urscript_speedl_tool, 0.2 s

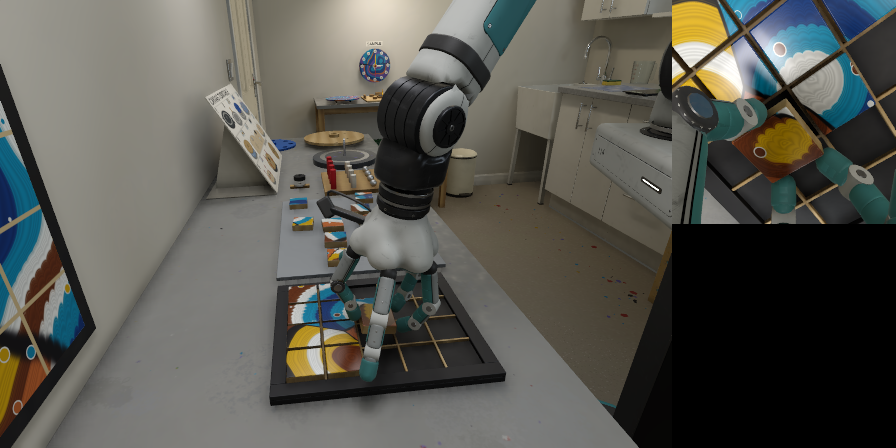R 45 315 418, -15 99 6, 98 15 10, 47, tips 0 -32 147, 109 -36 132, 18 25 147, -19 26 146, -105 -34 135. Camera 364, -2 41 91, 100 4 0

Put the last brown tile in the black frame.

speedl(in_tool([0.000, 0.000, 0.010, 0.00, 0.00, 0.00]), a=5)
rq_move(203)
set_thumb([0.000, 0.000, 0.000])
set_index([0.000, 0.000, 0.000])
set_middle([0.000, 0.000, 0.000])
set_ring([0.000, 0.000, 0.000])
set_little([0.000, 0.000, 0.000])
